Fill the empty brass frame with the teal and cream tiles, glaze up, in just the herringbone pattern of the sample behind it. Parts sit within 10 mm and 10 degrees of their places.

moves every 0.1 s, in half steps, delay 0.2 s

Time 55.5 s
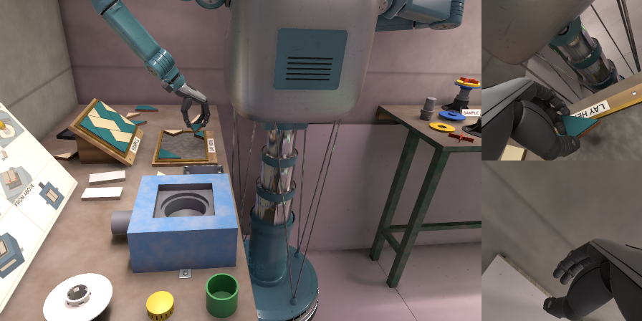C528 R604570598500600500486500599032t515523624i524570625m507570626e670509537 L468600498499600499411499455022t516476624i524428626m506450624e406492480

L504536440500436500500
L500526451500452500500
L498516470501470502500
hold
L499502498t499492498i498509498m500498501
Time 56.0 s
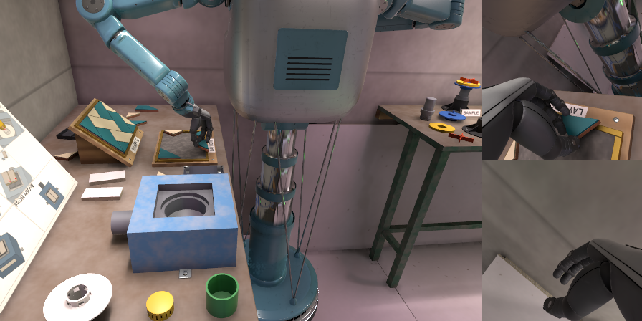C528 R604570598500600500486500599032t515523624i524570625m507570626e670509537 L473610485501600500451500413022t516476624i524428626m506450624e407516484

hold
Li498510498
L497500499500502500500
L496502500500510500500
L495504498500518500500
L496506497500520500500
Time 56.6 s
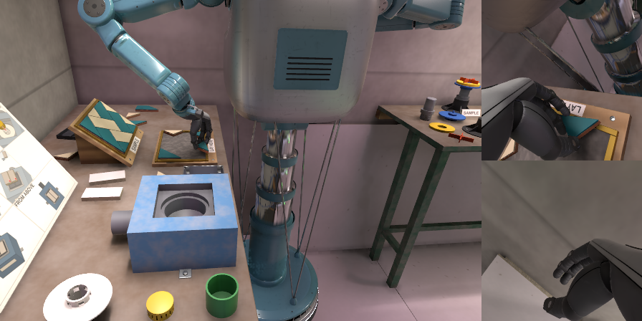C528 R604570598500600500486500599032t515523624i524570625m507570626e670509537 L473610483500600500455500410022t516476624i524428626m506450624e408519484

L496506497500518500500
L497510499
L497514499
L500514500
L500512500t499493499i499507499m500499501
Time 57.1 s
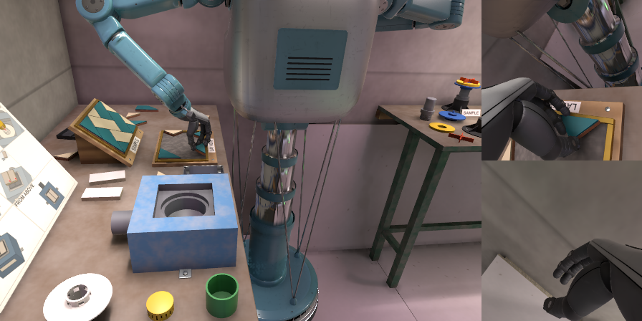C528 R604570598500600500486500599032t515523624i524570625m507570626e670509537 L472612483500600500443500418022t516476624i524428626m506450624e407516485

L500508500t500498500i500502500m500500501
Lt500501500i500499500m500499500
Lt500501500i500499500m500498500
Lt500502500i500498500m500497500
Lt500502500i500498500m500496500
